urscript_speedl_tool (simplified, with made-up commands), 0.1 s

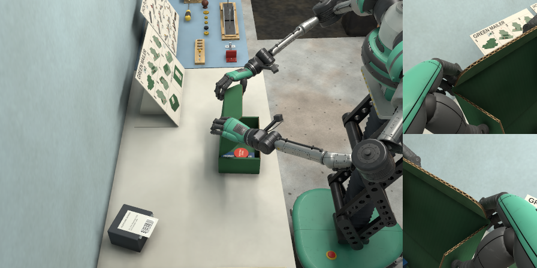R 68 1090 1334, -37 79 -49, -79 -54 -27, 63, tips 16 8 124, 21 85 126, 4 86 126, -12 85 121, -27 89 109. L 51 1087 1148, -32 79 53, 74 55 -37, 61, tips 16 -10 124, 21 -85 125, 4 -85 125, -12 -86 122, -28 -88 109. Base. Camera 2085, -3 69 72, 100 4 0

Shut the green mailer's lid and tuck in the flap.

right: speedl(in_tool([0.053, -0.076, -0.006, -0.61, -0.41, -0.53]), a=5)
right: rq_move(91)
right: set_thumb([0.000, 0.000, 0.000])
right: set_index([0.000, 0.000, 0.000])
right: set_middle([0.000, 0.000, 0.000])
right: set_ring([0.000, 0.000, 0.000])
right: set_little([0.000, 0.000, 0.000])
left: speedl(in_tool([0.042, 0.084, -0.011, 0.57, -0.39, 0.44]), a=5)
left: rq_move(94)
left: set_thumb([0.000, 0.000, 0.000])
left: set_index([0.000, 0.000, 0.000])
left: set_middle([0.000, 0.000, 0.000])
left: set_ring([0.000, 0.000, 0.000])
left: set_little([0.000, 0.000, 0.000])
set_base([0.000, 0.000, 0.00])
